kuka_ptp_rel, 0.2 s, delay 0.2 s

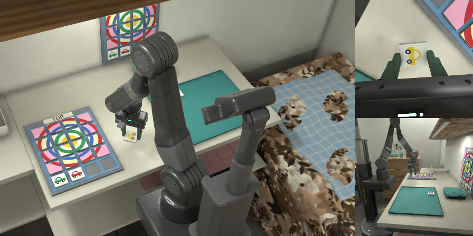R joints -16 29 115 -1 36 59, 401 31 77, 0 -1 -100, 68 74 0, 50. Torso joints 419. Base. Camera -678 526 1473, 57 -37 -74, -47 -88 7

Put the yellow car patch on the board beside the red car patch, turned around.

PTP_REL {A1 -7.04, A2 0.37, A3 -0.30, A4 -0.37, A5 0.04, A6 20.28}
GRIP(46.7)
